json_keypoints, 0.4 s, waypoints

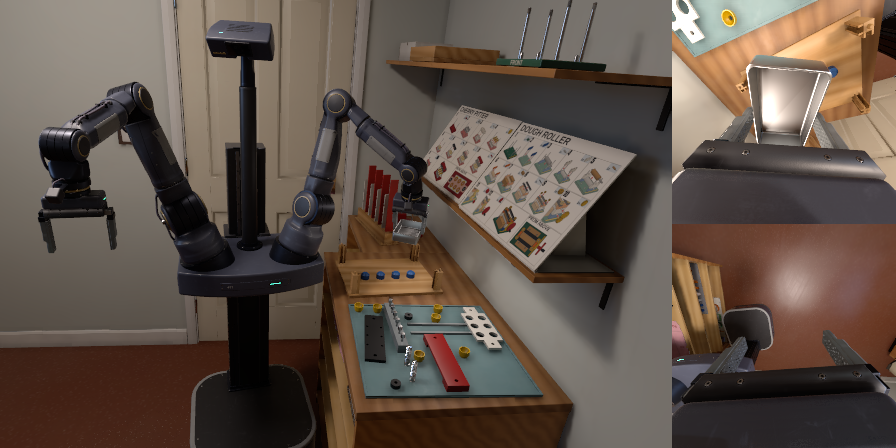R 363 -399 351, 0 0 -100, 0 -100 0, 110. L 142 518 254, -22 17 -96, -59 -81 -1, 84. Base. Camera 1322 -121 772, -89 28 -37, 28 96 7
{"right": {"points": [363.3, -399.4, 470.9, 363.1, -334.3, 351.0, 363.0, -464.3, 350.9]}, "left": {"points": [168.1, 497.1, 369.0, 111.1, 476.2, 253.3, 172.2, 559.8, 254.4]}, "base": [0.0, 0.0, 0.000]}

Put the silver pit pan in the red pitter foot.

{"right": {"points": [363.1, -399.4, 470.9, 362.9, -334.3, 350.9, 362.9, -464.3, 350.9]}, "left": {"points": [40.2, 529.3, 449.0, -5.4, 491.9, 333.6, 20.6, 586.4, 334.3]}, "base": [-0.1, 0.1, 0.000]}
